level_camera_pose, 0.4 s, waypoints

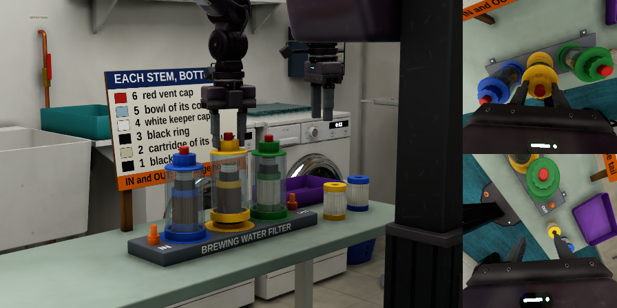R 208 173 1605, 0 100 0, -27 0 96, 58. L -7 220 1504, 0 100 0, 93 0 37, 46. Base. Camera 1218, 0 16 99, 100 0 0
R552543651500600500473500596058 L498555626500600500593500537046 B500500500

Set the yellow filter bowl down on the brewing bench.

R550543650500600500473500596058 L498524625500600500597500523036
